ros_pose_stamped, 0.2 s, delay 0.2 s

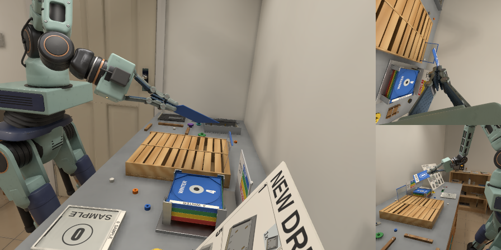R 507 -162 1049, 81 42 -42, 21 46 86, 0. Base. Camera 628 -742 1178, -11 95 -29, 99 14 7
pose: {position: {x: 0.5067, y: -0.1621, z: 1.0488}, orientation: {x: 0.319, y: 0.779, z: 0.411, w: 0.350}}
gripper: {position: 0.0002}
base: {forward: 0.0000, left: 0.0000, turn_left: 0.000}

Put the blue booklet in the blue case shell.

pose: {position: {x: 0.5312, y: -0.2377, z: 0.9679}, orientation: {x: 0.520, y: 0.611, z: 0.433, w: 0.411}}
gripper: {position: 0.0000}
base: {forward: 0.0000, left: -0.0001, turn_left: 0.000}
